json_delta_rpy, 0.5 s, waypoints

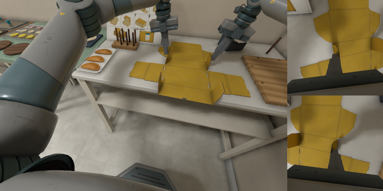R 748 -224 69, 1 22 -98, -2 -98 -22, 0. L 752 30 67, 0 -22 -98, -2 -98 22, 0. Base. Camera 131 17 409, 62 15 -77, 23 -97 0

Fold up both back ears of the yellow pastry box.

{"right": {"position": {"x": 0.7, "y": 49.4, "z": -46.5}, "rotation": {"roll": 9.4, "pitch": 0.0, "yaw": 0.0}}, "left": {"position": {"x": -0.8, "y": -49.8, "z": -45.6}, "rotation": {"roll": -9.3, "pitch": 0.0, "yaw": 0.0}}, "base": {"forward": -0.2, "left": -0.1, "turn_left": -0.1}}
